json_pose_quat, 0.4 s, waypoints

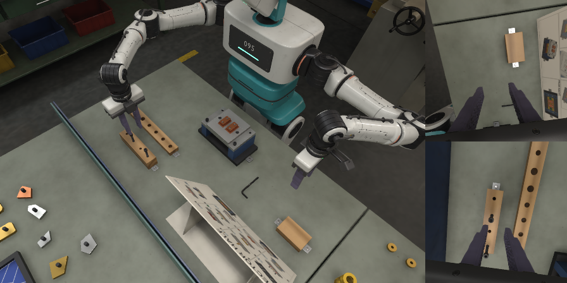R 586 -138 133, 0 2 -100, -100 0 0, 34. L 330 418 191, 0 0 -100, 100 0 0, 53. Base. Camera 820 542 983, -39 -42 -82, -74 67 1
{"right": {"position": [0.586, -0.138, 0.133], "rotation": [0.006, -0.708, 0.706, 0.010], "gripper": 0.034}, "left": {"position": [0.330, 0.418, 0.191], "rotation": [0.000, 0.706, 0.708, 0.001], "gripper": 0.053}, "base": [0.000, 0.000, 0.000]}

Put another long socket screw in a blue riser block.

{"right": {"position": [0.599, -0.152, 0.120], "rotation": [0.005, -0.708, 0.706, 0.002]}, "left": {"position": [0.329, 0.417, 0.191]}}
